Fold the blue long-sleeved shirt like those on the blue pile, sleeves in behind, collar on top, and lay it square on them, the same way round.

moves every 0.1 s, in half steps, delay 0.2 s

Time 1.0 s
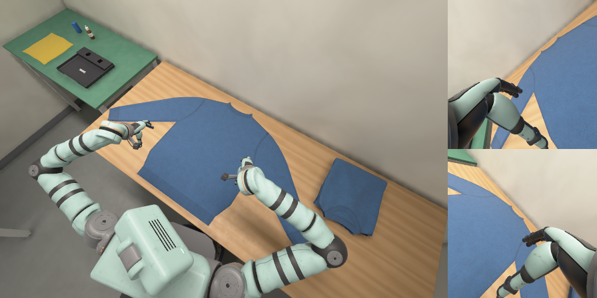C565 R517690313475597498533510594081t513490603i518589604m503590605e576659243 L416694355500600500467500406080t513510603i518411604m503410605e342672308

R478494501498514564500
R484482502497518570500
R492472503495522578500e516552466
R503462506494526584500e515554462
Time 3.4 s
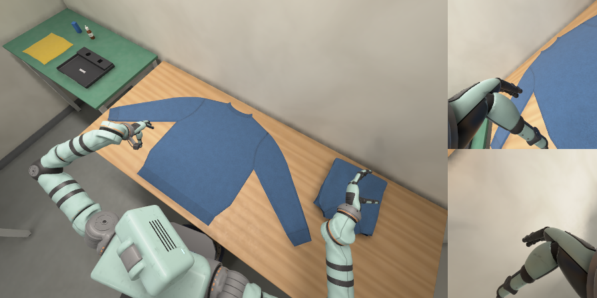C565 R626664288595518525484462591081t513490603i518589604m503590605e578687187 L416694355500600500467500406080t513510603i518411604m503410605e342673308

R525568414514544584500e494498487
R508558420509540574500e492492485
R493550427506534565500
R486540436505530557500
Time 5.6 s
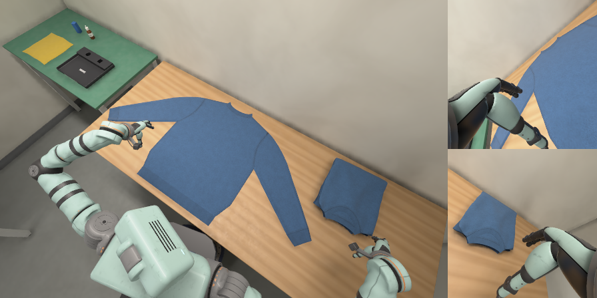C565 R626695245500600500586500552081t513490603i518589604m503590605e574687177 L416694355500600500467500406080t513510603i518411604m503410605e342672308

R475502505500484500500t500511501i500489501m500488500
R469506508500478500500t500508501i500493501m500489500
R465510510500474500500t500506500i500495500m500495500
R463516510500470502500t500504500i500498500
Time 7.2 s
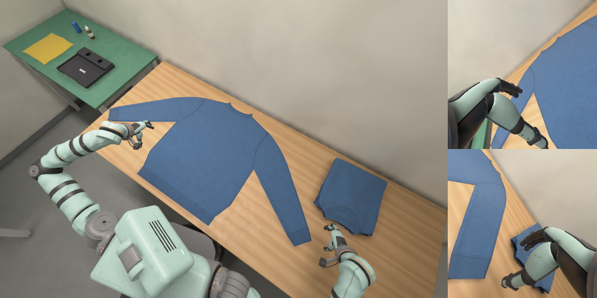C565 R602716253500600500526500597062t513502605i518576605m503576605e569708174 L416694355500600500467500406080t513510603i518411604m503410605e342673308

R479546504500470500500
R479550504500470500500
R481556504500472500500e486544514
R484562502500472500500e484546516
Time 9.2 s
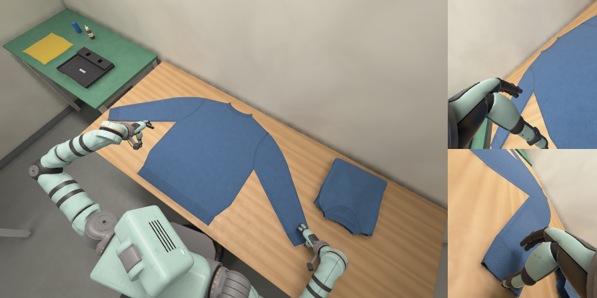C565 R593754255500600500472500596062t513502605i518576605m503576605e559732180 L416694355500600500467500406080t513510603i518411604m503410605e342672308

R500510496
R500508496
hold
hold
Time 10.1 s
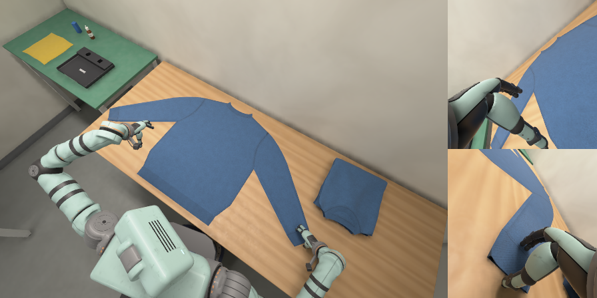C565 R594759254500600500472500596062t513502605i518576605m503576605e557734180 L416694355500600500467500406080t513510603i518411604m503410605e342672308

hold
R500500500
R500502500
R498502498
hold
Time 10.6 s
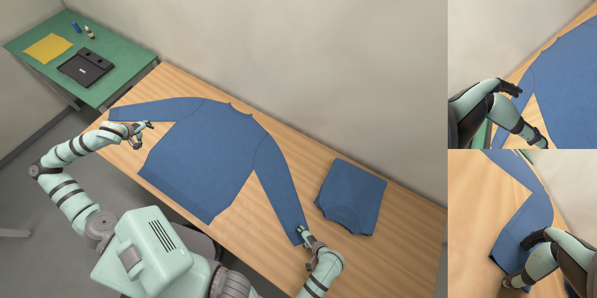C565 R594759254500600500472500596062t513502605i518576605m504577605e557734180 L416694355500600500467500406080t513510603i518411604m503410605e342672308

hold
R500500502t500501499i500496500m500497500
R498500504t500503499i500494500m500495500e501508510
R498500504t500504500i500494500m500495500
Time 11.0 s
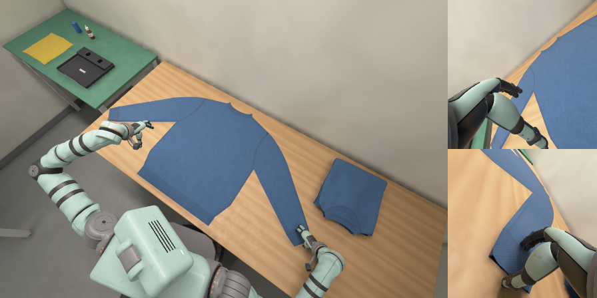C565 R594760254500600500472500596062t513502605i518576605m503577605e557735180 L416694355500600500467500406080t513510603i518411604m503410605e342672308

R498500504t500506500i500494500m500495500
R498500504t500506500i500494500m500495500
R498500502t500505500i500495500m500495500
R498500502t500505500i500495500m500495500
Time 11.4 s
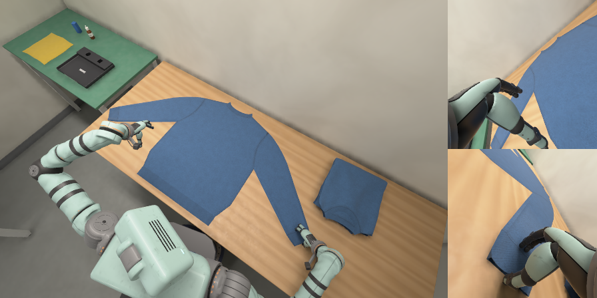C565 R593760255500600500472500596053t513506604i518571605m503572605e557736181 L416694355500600500467500406080t513510603i518411604m503410605e342673308

R498500504t500505500i500495500
R498500504i500495500m500496500
R498500504t500504500i500495500m500496500
R498500504t500504500i500495500m500496500
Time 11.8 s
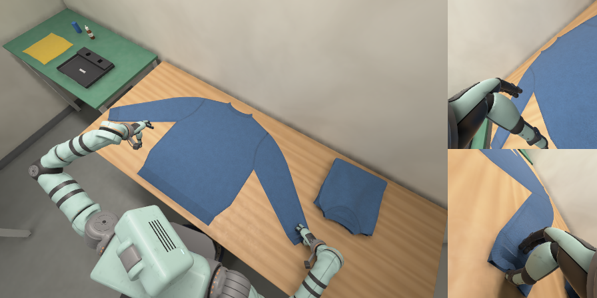C565 R593760256500600500472500596044t513511604i517567605m503567605e557736182 L416694355500600500467500406080t513510603i518411604m503410605e342673308

R500500504t500504500m500496501
R500500504t500504500i500496500m500496501
R498500502t500504500i500496500m500496500
R498500502t500504500i500496500m500495500
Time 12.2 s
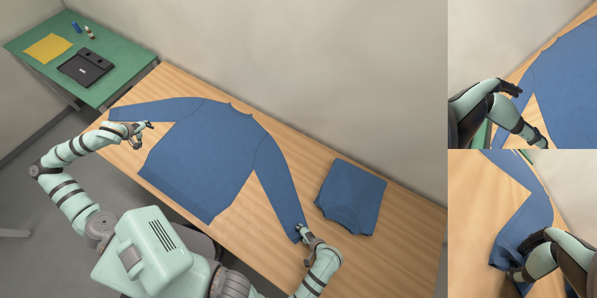C565 R593760258500600500472500596034t513516604i517562605m503562605e557736183 L416694355500600500467500406080t513510603i518411604m503410605e342673308

R498500504t500504500i500496500m500495500
R498500504t500504500i500496500m500496500
R498500502t500504500i500496500m500495500
R498500502t499504500i500496500m500495500
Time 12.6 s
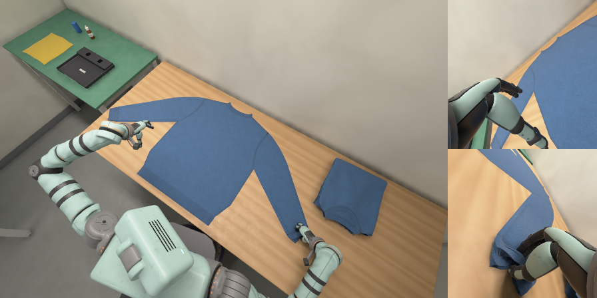C565 R592759259500600500472500596024t513520604i517557605m503557605e558736183 L416694355500600500467500406080t513510603i518411604m503410605e342673308

R498500504t499504500i500496500
R500500504t500504500i500496500m500495500
R500500504t500505500i500496500m500495500
Rt500505500i500496500m500495500
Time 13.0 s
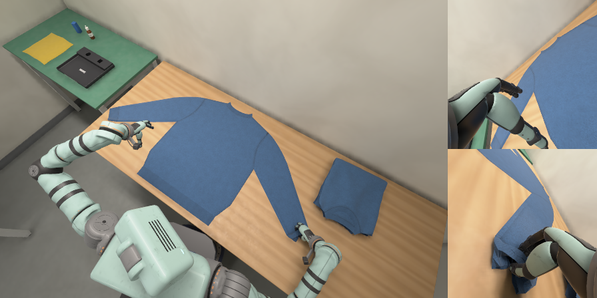C565 R592759260500600500472500596015t513524604i517552605m503552605e558736184 L416694355500600500467500406080t513510603i518411604m503410605e342673308

Rt500505500i500496500m500495500
Rt500506500i500495500m500495500
Rt500506500i500495500m500495500
Rt500507500i500494500m500494500
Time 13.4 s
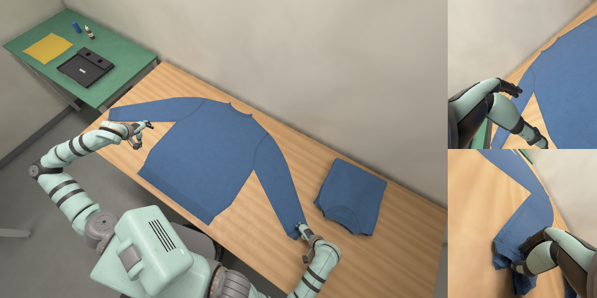C565 R592759261500600500472500596007t513528605i517548605m503547605e558736185 L416694355500600500467500406080t513510603i518411604m503410605e342673308

Rt500508499i500493499m500494499
Rt500506499i500492498m500499499
Rt501513496i499491497m501495498
Rt502528488i498483492m501490495
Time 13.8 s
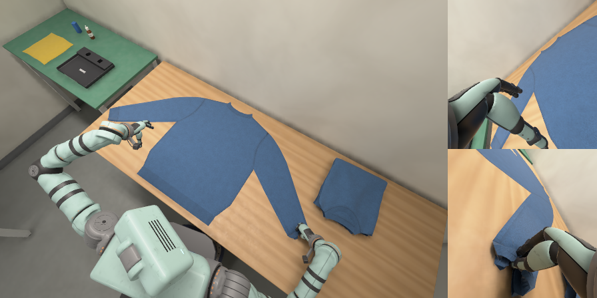C565 R592759261500600500472500596001t513531606i518545606m503543606e558736185 L416694355500600500467500406080t513510603i518411604m503410605e342672308

Rt505540478i497475486m501485492
Rt506542474i497472484m502484491
hold
hold
R498498500
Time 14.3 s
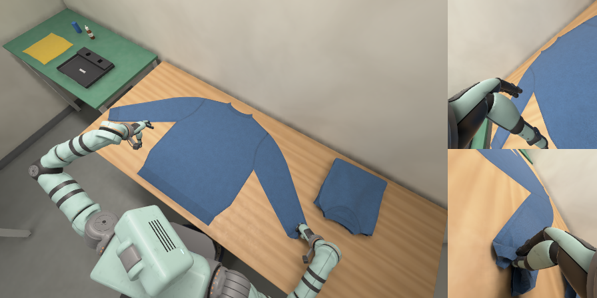C565 R592759261500600500472500596000t513533606i518544606m503542606e559736185 L416694355500600500467500406080t513510603i518411604m503410605e342673308

R498492502t505541475m502487492
R497486506
R495480507
R495476507
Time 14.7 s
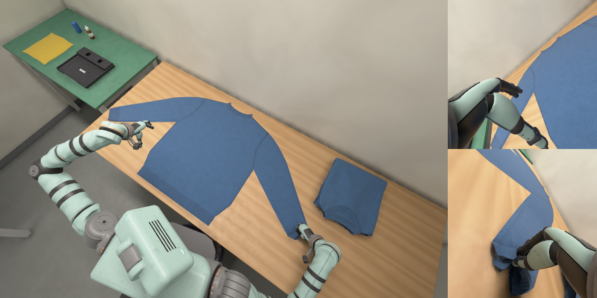C565 R592759261500600500472500596000t513533606i518544606m503540605e559736185 L416694355500600500467500406080t513510603i518411604m503410605e342673308

R495474509
R497474510
R497474510
R495476507
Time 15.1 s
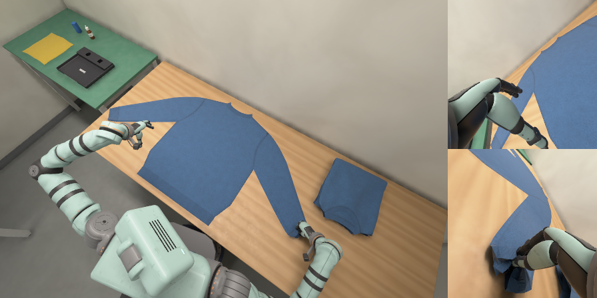C565 R591755263500600500472500596000t513533606i518545606m503540605e561733185 L416693355500600500467500406080t513510603i518411604m503410605e342672308

R497480506e507496509
R497484506
R498488504
R498492500
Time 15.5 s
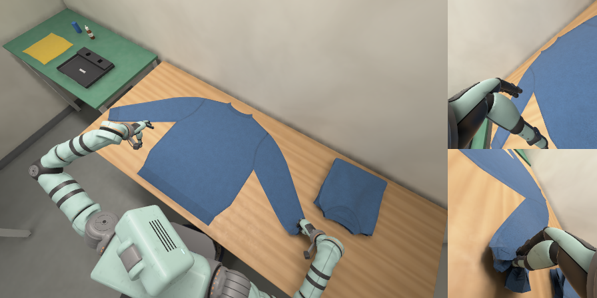C565 R591750265500600500472500596000t513533606i518545606m503540605e564731186 L416694355500600500467500406080t513510603i518411604m503410605e342672308

hold
hold
R494486501
R487474506500496500500
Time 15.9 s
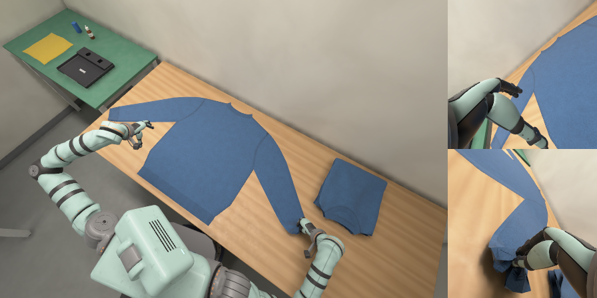C565 R590749266500600500472500596000t513533606i518545606m503540605e564730186 L416694355500600500467500406080t513510603i518411604m503410605e342672308

R483460510500494500500
R476450513500494500500
R470444516500492500500
R468442518502490500500e524468515
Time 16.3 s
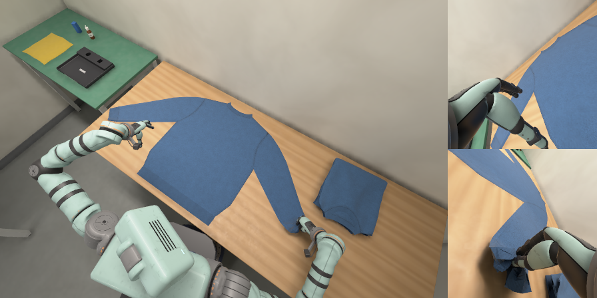C565 R588744267500600500470500595000t513533606i518545606m503540605e567727187 L416694355500600500467500406080t513510603i518411604m503410605e342672308

R465442520502490500500e524468519
R463442522500490502500e526462521
R463444524500490502500
R463446522500490500500
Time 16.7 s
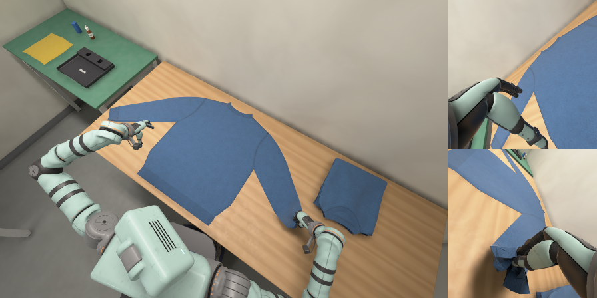C565 R581732272501600500463500593000t514533606i518545606m503540605e572719189 L416694355500600500467500406080t513510603i518411604m503410605e342672308

R459448521502490500500
R457452523502488502500
R455452523500486502500
R453452522500486500500
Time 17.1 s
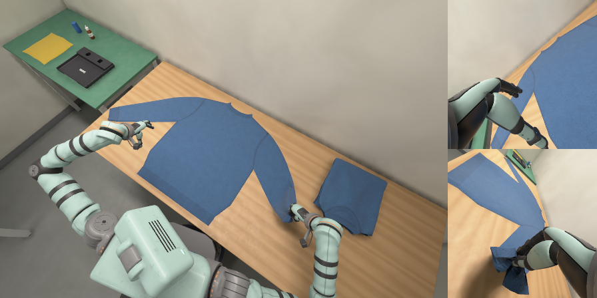C565 R573720277501600500456500590000t514533606i518545606m503540605e577710193 L416694355500600500467500406080t513510603i518411604m503410605e342672308

R451454522502486500500e516462536
R449454524502486502500e514464536
R447456524502486502500e512458538
R445460523502486500500e509454539
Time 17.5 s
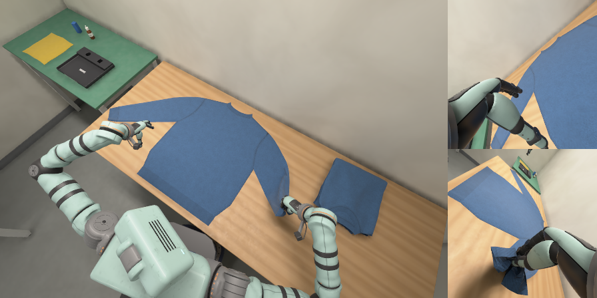C565 R563710283501600499447501585000t514533606i518545606m503540605e581700200 L416694355500600500467500406080t513510603i518411604m503410605e342672308

R443464523502484500500e509462543
R443468525502484502500e506468549
R444474529502486502500e506480553
R444476529502486500500e502490565
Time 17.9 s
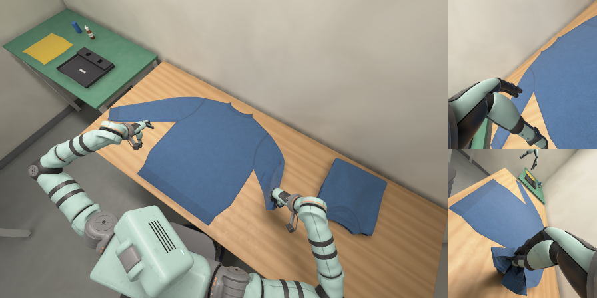C565 R552703288501600500439501579000t514533606i518545606m503540605e584690209 L416694355500600500467500406080t513510603i518411604m503410605e342672308

R442478529502484500500
R440476531502484502500
R438482533502484502500
R437484535502484500500
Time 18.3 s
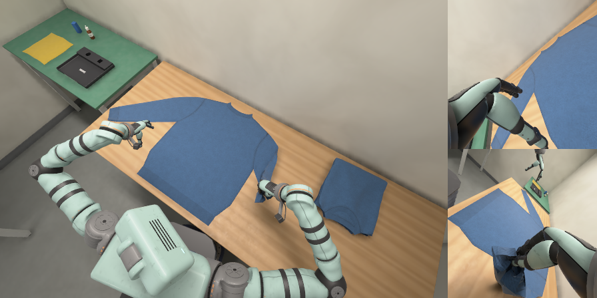C565 R540698294501600500431501572000t514533606i518545606m503540605e584686222 L416693355500600500467500406080t513510603i518411604m503410605e342672308

R437486535502484500500
R438488533502482502500
R438492533502484502500
R440496531502486500500e471514575
